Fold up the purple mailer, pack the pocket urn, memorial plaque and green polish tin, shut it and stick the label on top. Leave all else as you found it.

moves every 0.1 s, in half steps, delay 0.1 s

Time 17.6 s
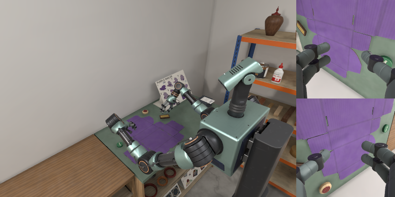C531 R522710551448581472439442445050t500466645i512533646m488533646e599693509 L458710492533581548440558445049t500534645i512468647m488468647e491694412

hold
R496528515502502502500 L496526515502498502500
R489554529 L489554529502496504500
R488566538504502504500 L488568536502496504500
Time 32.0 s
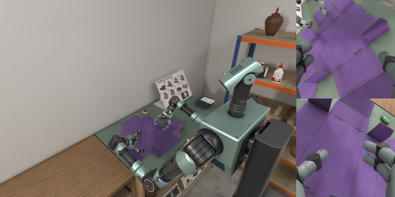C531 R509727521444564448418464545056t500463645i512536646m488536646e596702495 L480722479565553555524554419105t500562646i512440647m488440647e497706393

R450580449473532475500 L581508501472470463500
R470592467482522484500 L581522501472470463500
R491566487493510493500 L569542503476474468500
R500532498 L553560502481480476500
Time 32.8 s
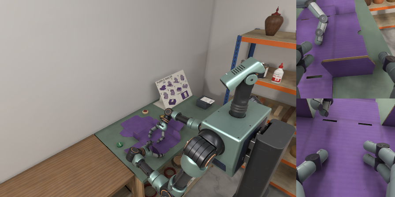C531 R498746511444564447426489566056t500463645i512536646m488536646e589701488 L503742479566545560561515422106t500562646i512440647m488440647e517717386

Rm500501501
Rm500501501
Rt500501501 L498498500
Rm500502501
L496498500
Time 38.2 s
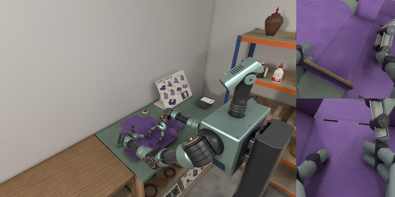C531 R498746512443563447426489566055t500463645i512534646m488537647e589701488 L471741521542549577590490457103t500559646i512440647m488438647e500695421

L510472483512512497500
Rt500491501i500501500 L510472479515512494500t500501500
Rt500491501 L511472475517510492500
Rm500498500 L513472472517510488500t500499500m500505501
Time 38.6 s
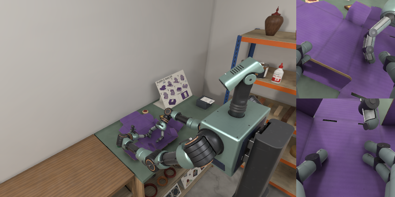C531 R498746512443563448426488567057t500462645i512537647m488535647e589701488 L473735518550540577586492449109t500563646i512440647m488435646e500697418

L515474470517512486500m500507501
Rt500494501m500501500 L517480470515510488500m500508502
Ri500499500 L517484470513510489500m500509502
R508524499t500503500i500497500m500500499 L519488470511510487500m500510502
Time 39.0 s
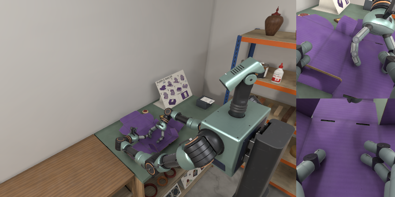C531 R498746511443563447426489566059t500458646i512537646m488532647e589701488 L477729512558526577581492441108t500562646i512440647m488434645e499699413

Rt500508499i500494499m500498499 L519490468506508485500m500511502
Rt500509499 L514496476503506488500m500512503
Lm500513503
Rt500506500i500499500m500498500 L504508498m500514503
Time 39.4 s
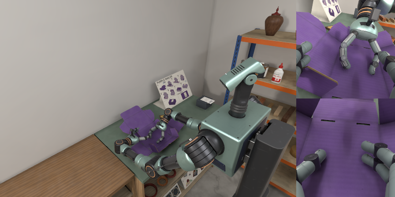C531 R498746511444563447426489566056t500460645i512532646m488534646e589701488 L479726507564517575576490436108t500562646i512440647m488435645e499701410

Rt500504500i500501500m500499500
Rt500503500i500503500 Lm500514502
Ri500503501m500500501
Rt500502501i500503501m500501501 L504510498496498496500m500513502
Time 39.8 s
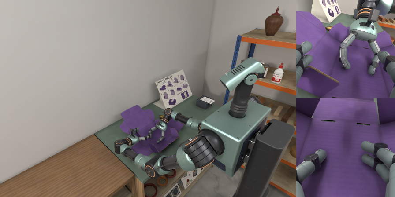C531 R498746511443563447426489566057t500460645i512533646m488534646e589701488 L479726507564517575576490436106t500562646i512440647m488438646e499701411

L504512500492496503500
Rt500502500 L500514502491492507500
L495514511489490511500
L490514521487488513500
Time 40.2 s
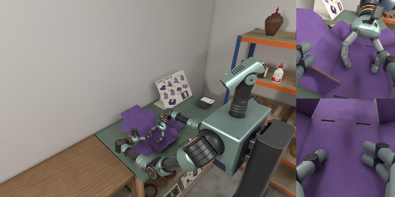C531 R498746511443563447426489566058t500460645i512535647m488534646e589701488 L479727508561523576579493439105t500562646i512440647m488441646e500702409

L489512529486486516500m500509502
L486510534484484518500m500506502
Rt500503501i500499500m500501501 L482506536484484518500m500504501
L478504537484484518500m500501501
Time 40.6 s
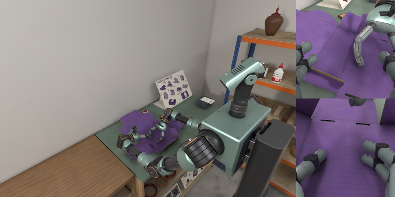C531 R498746511443563447426489566058t500459645i512535647m488534646e589701488 L476729514549538579585499448102t500562646i512440647m488447648e503703411

L485502526489490511500m500495499
Rt500503500 Lm500492499
Rt500502500m500501500 Lm500493498
Ri500501500 Lm500495499
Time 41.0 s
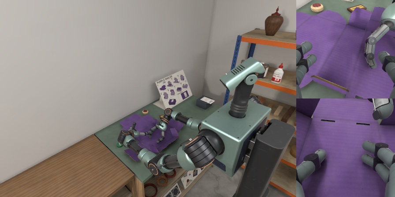C531 R498746511443563447426489566057t500460645i512534647m488534646e589701488 L473729518542545579588501452104t500562646i512440647m488443648e503702414

hold
hold
L498504502
hold
hold
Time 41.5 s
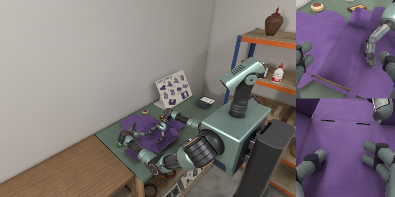C531 R498746511443563447426489566058t500460645i512535647m488534646e589701488 L473730518542545579588501452105t500562646i512440647m488439647e503702414

Ri500499500
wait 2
L489524509491498493500
L480548518484498486500
L485550514489502489500
Ri500501500 L500540502494506497500
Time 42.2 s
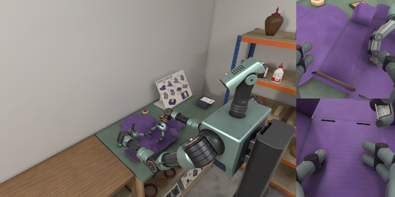C531 R498746511443563447426489566057t500460645i512534647m488534646e589701488 L471735519544547576588494453105t500562646i512440647m488439647e500697418

L509524491496504498500
Rt500503500m500501501 L513508489
Ri500499500 L513498487500502498500
L509490489504504496500
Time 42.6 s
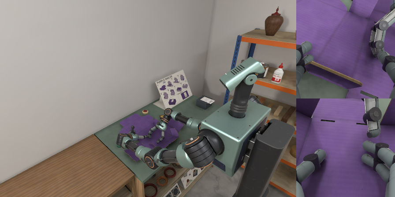C531 R498746511443563447426489566058t500459645i512535647m488534646e589701488 L472740518547549574587491451105t500562646i512440647m488439647e499695420

L507486489508504495500
L507484487508504495500
L508482485510504495500m500504501
Ri500501500 L508482485511506493500m500505501
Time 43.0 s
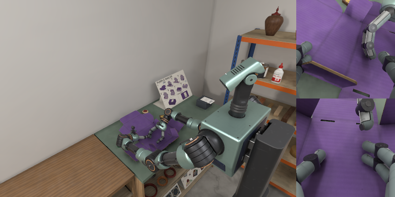C531 R498746511443563447426489566058t500459645i512534647m488534646e589701488 L474737516550544574585490448107t500562646i512440647m488436646e500698417

L510482485511506491500m500506501
L508484485511504491500
L507492489507502493500m500507501
L503498494m500508501
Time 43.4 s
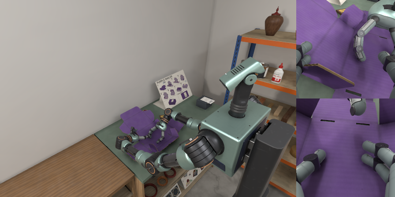C531 R498746511443563447426489566058t500459645i512535647m488533646e589701488 L476733513556535576582491444107t500562646i512440647m488435646e499699414

Lm500509502
Lm500509502
Ri500499500 Lm500510502
L505496493502502496500
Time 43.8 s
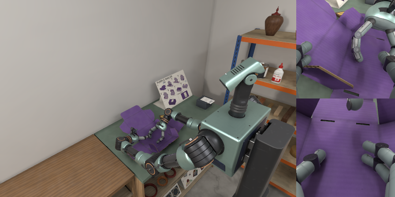C531 R498746511443563447426489566058t500459645i512535647m488533646e589701488 L476732512556533576582490443107t500562646i512440647m488436645e499699414

L509492487505504491500m500511502
L512490483507504491500
L514490480507504491500m500511503
L516492480507504491500
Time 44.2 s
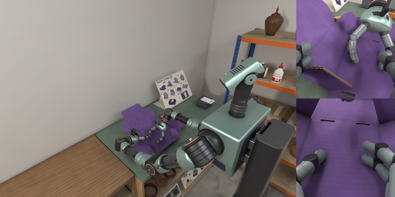C531 R498746511443563447426489566058t500459645i512534647m488533646e589701488 L477730510560528575580490441106t500562646i512440647m488437646e499700412

Ri500501500 L514494480507502491500
L514496480505502489500m500510502
L514496482503504490500m500510502
L509500489501502492500
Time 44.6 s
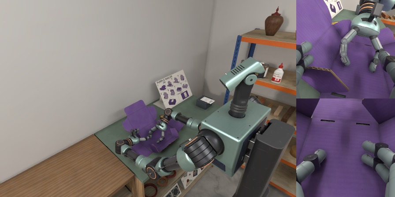C531 R498746511443563447426489566058t500459645i512534647m488534646e589701488 L480728506563520575578489438106t500562646i512440647m488439647e500703409

hold
hold
L512504485504504498500t500504500i500496500m500503501
L521502472508510497500t500512500i500487500m500495502
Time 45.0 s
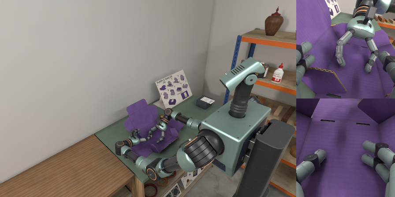C531 R498746511443563447426489566058t500459645i512535647m488534646e589701488 L481727505564517575577488437104t500562646i512440647m488441647e500703408

L527502469506510497500t500519496i500482496m500485498
L531504470502510500500t500523491i500476490m500472490
L535508472500510500500t500518489i500482489m500474487
L532510476500508500500t500510493i500488492m500479487
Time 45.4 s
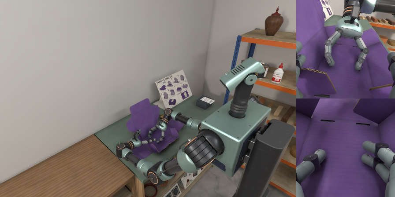C531 R498746511443563447426489566058t500459645i512535647m488534646e589701488 L486726498569514571572492431126t500580642i512422644m488422644e503706404

L524514479504506504500t500505496m500489491
L516520484509504509500m500496496
L509524489513504513500m500500499
L503524494516502514500m500501500
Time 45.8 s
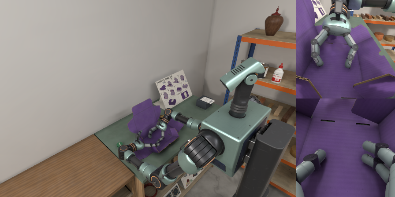C531 R498746511443563447426489566058t500459645i512535647m488534646e589701488 L491728494572514568569500427126t500591635i512410636m488402632e506709400

L502518496509500509500m500502500
Lt500498501i500499500m500498499
Lt500495503i500501501m500501501
Lt500494504i500503502m500502502
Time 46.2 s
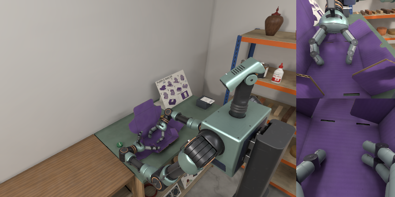C531 R498746511443563447426489566058t500460645i512535647m488534646e589701488 L492731493572514568567511427126t500592635i512410636m488405633e506710399

hold
Lm500505503
Lt500497502i500502501m500505503
hold
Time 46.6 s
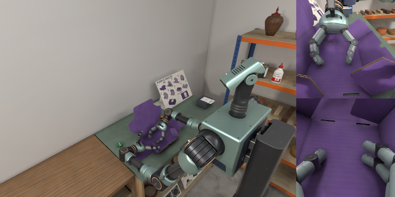C531 R498746511443563447426489566058t500460645i512535647m488534646e589701488 L492731493572514568567511427126t500588637i512412637m488404632e506710399

R506516503
R511488507t500502501i500501500m500502501 L492504501498500498500
R519450512t500500501i500503500m500504501 L486502502498500496500
R528402515i500505500m500505500 L486502500496498496500t500497501
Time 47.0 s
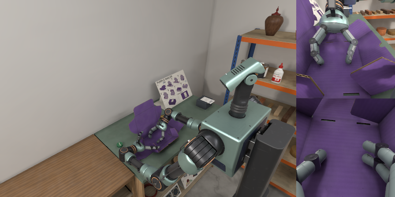C531 R499746511444564448426489566057t500461645i512535647m488535647e589702488 L491731493572514568567510427126t500588637i512413638m488405633e506710399

R542384516504498504500t500498500 L490502497t500496502i500501501m500504503
R561400526513484513500 L492502499498500498500t500494503i500503502m500506504
R579424540525470523500 L492502503498500496500t500494503i500503502m500506504
R586440549530462531500 L493504507t500494503i500503501m500506503
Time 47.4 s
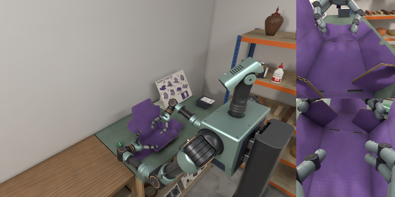C531 R507724516443565449424483563063t500459646i512539647m488539647e594704489 L488730493572514568567508427126t500586638i512414639m488407634e504708400

R586446553532460533500 L495504507496500498500t500494503i500503501m500506503
R583462559532460533500 L497504506t500493504i500504502m500507504
R582478570534460535500 L495506507i500504502
R581496576534458537500 L495508507500500498500t500497502i500502501m500504502
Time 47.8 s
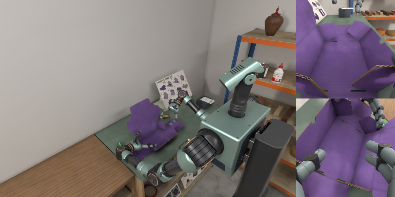C531 R526713527443564448418452531063t500459645i512539647m488540647e607704500 L487730495573515567567507426126t500581641i512418640m488411636e502707402

R577508578536458536500 L494508505t500495503i500502502m500505503
R576512584538458536500 L494508505500500500500t500494503i500503502m500506503
R569516581536458534500 L496510502502498502500t500492503i500504502m500507504
R551530579536458534500 L496510502502498504500t500491504i500505503m500508505
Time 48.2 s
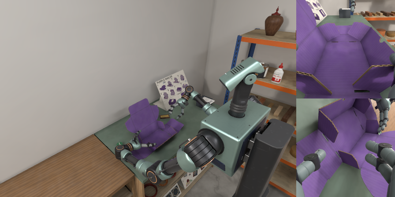C531 R543714544442562447431428491063t500459645i512539647m488540647e619698512 L485729496573514567567506426126t500579642i512421642m488413638e501705405

R528540573534462533500 L496512500502500504500t500487505i500509504m500512506
R513528547522476522500 L494514501507500505500t500487505i500509504m500512506
R504512516511490509500 L494514501509500507500t500487505i500509504m500512506
R498502498 L498516498507500507500t500489504i500508503m500511505
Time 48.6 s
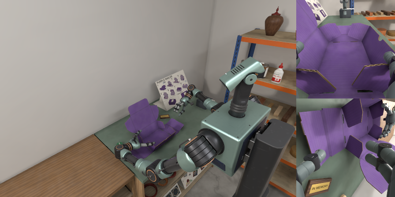C531 R551720559442561445455421459063t500459645i512539647m488540647e619689520 L484729497573514567567508426126t500569646i512429646m488421642e500704406

L502516496507500507500t500486503i500512504m500515507
L503518494t500486500i500513502m500516506
L504520496t500489499m500515505
Lt500494499i500507500m500512504
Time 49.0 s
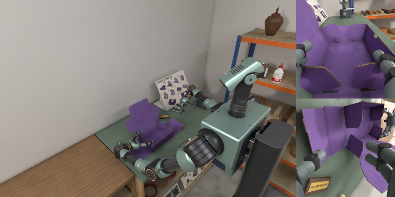C531 R551721560442561446456421458063t500459645i512539647m488540647e619689520 L484729497573514567566512426099t500552651i512441650m488431648e499703406

Lt500496499i500505500m500512503
Lt500496498i500505499m500512501
Lt500495498i500506499m500512501
Lt500494498i500506499m500512500
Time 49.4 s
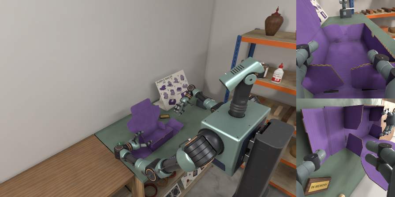C531 R551721559442561446455421458063t500459645i512539647m488540647e619690520 L484730497572514568566515426083t500544649i512449650m488439650e500703406

Lt500493498i500507498m500513499
L502514496t500493498i500507498m500513499
Lt500492498i500508498m500513499
Lt500484496i500515497m500519497
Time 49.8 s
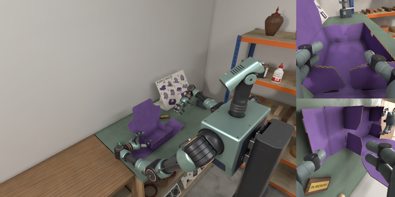C531 R551721559442561446455421458063t500459645i512539647m488540647e619690520 L484730497572514568566516426066t500537646i512458648m488450649e500703406

Lt500484496i500515497m500520497
Lt500484496i500516497m500520497
Lt500486496i500514497m500518497
Lt500495499i500508499
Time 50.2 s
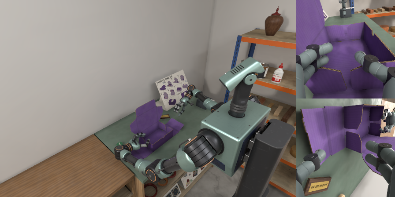C531 R551721559442561446455421458063t500459645i512539647m488540647e619690520 L484731497572514568566516427034t500521642i512474645m488467646e500704406

Lt500503502i500501501m500507500
Lt500509504i500496502m500502501
Lt500510504i500494502m500499501
Lt500511503i500494501m500498501
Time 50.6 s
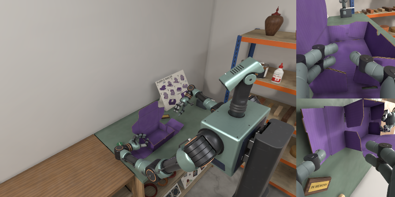C531 R551721560442561446455421458063t500459645i512539647m488540647e619690520 L484731497572514568566515427020t500515642i512480645m488476645e500704406

Li500495501m500497501
Lt500510502
Lt500510502i500497500m500499500
Li500498500
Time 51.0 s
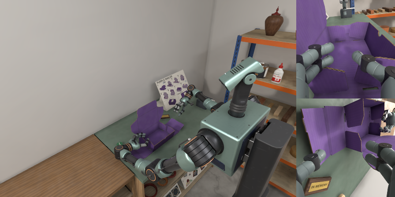C531 R551721560442561446455421458063t500459645i512539647m488540647e619690520 L484730497572513568566515427029t500519643i512474646m488472647e500703406

Lt500510502
Lm500501500
R497498494498502498500t500504500i500496500m500496500 Lm500501500
R486498481481508490500t500503500i500498500m500498500 Li500499500
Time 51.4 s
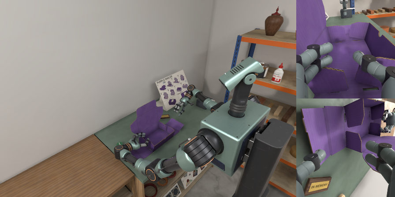C531 R551721560442561446455421458063t500459645i512539647m488540647e619690520 L484730498572513568566515427032t500520643i512472646m488471647e500703406

R474500465462516482500t500509499i500493499m500493499
R467500459453522479500t500502500i500498500m500498500 Lt500509502m500501500
R465502458451522477500t500508499i500493499m500493499
R465502458449522477500t500498500i500501500m500500501
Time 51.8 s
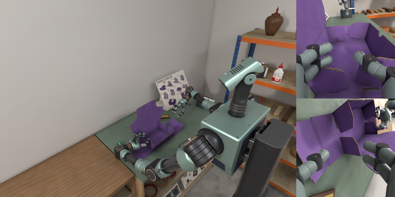C531 R546721554443554439443420482052t500465645i512535646m488535646e616690518 L484730497572513568566515427033t500521643i512471646m488471647e500703406

R467500457451522479500
R467502455451522477500i500503501
R467502457451520479500m500501500
R467502457451522479500
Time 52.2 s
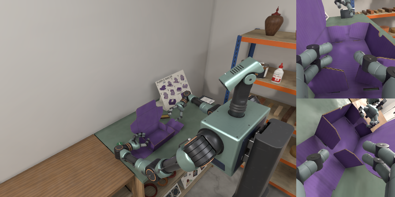C531 R539721545440540431431431520054t500464645i512535646m488535647e612692515 L484730498572513568566515427034t500522643i512471646m488471647e500703406

R469500455451522477500
R469500455451522477500
R467504457451522479500
R472524463458518480500
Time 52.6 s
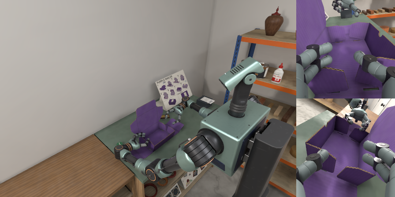C531 R531721536434524429427456553055t500464645i512536647m488535647e611698509 L484730497572513568566515427034t500522643i512471646m488470647e500703406

R478540468466514484500
R486532483481510492500 L503512494494500497500
R492518497 L503508494489500491500
R493510507498500500500 L503506494485500488500
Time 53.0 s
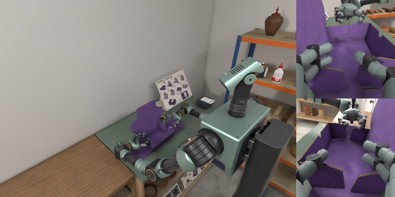C531 R526727530428514432431480569055t500464645i512536647m488535647e611702504 L484730497572513568567514427034t500522643i512471646m488470647e500703406

R491510509498500496500 L502504496485500488500
R491514511497500494500t500500501 L500502500485500488500
R491514511497502494500 L498500502487500487500m500499500
R495514509498502496500
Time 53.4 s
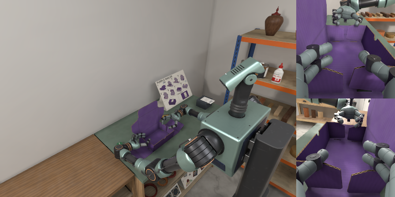C531 R524729531428514432431483570054t500464645i512536647m488535647e607698507 L484729497573514567567502426041t500530645i512471646m488471647e499703407

R496512504498500496500
R500510500
Rt500498500 Lm500498500
Rm500501500
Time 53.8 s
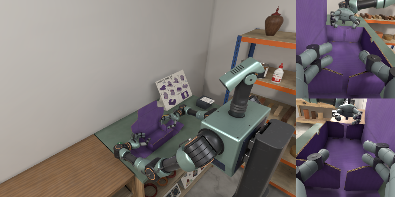C531 R523730533428514432431487571053t500465646i512536647m488534647e604695509 L484729497574514566567498426042t500530645i512471646m488471647e499702407

Rt500498500
R502508500500500500500t500497500 L500502496498500500500t500505500i500495500m500494500
Rm500502500 L492482483505506511500t500513501i500487501m500484500
R504508498 L481460470513512523500t500521500i500479500m500473499
L472456467522516534500t500519500i500481500
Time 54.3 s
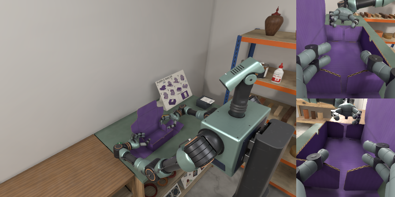C531 R522730533428513432431486571055t500463646i512536647m488535647e604695510 L483728495574515565566502424052t500535645i512467646m488465647e498703406

L470466467527520541500m500489500
Rm500499500 L471472471527522545500m500499500
L471472473527522545500
Rm500498500 L473474471529522543500
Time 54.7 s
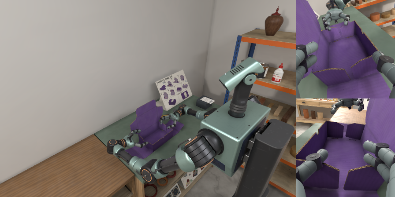C531 R522730533428514432431486571057t500463646i512536647m488537647e604695510 L477720488577527558549534420089t500553645i512449647m488445646e493700404

L470474469529522545500
Rm500497500 L469482471529522545500
Rt500499500 L469492471527520545500
Rt500500499m500496500 L467500473529520545500
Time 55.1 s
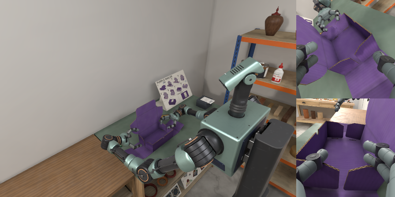C531 R522730533428514432431486571057t500463646i512536647m488537647e604695509 L470716482575540553520562424089t500553645i512448646m488447646e489697401

Rt500500499 L467510471529522545500
Rt500501500 L465514472527522545500
Rt500500501m500496500 L465516474527522545500
L465516474529522545500
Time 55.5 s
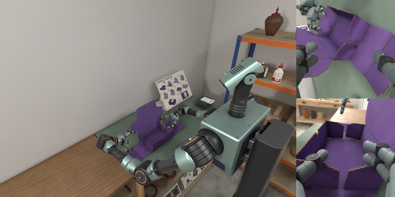C531 R522730533428514432431486571055t500464645i512536647m488536647e604695509 L462718476567553552485578439089t500553645i512448646m488447646e486695397

L469514473527520543500
Rt500499500 L482508484517512526500
L493502495
L500500500500500502500
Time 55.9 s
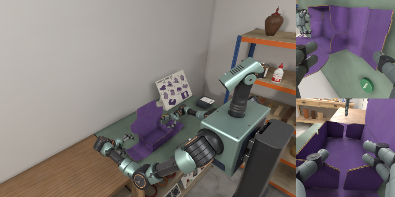C531 R522730533428514432431486571054t500464646i512536647m488535647e604695509 L456721471558561554456579458089t500553645i512448646m488447646e485696392

hold
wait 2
Rm500498499
L504498500
hold
